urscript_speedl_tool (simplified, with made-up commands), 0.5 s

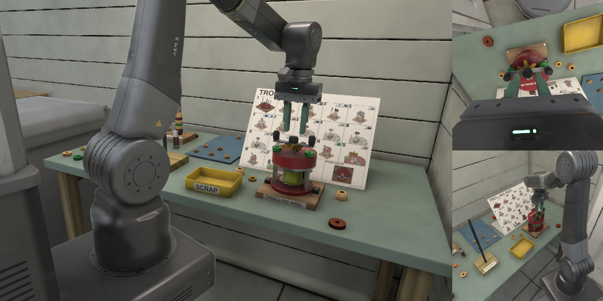R 185 212 795, 0 100 0, -85 0 52, 33. Base. Camera 417, 1 33 94, 100 -2 0

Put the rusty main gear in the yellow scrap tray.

speedl(in_tool([0.049, -0.097, -0.010, 0.00, 0.00, -1.11]), a=5)
rq_move(145)
set_base([0.000, 0.000, 0.000])
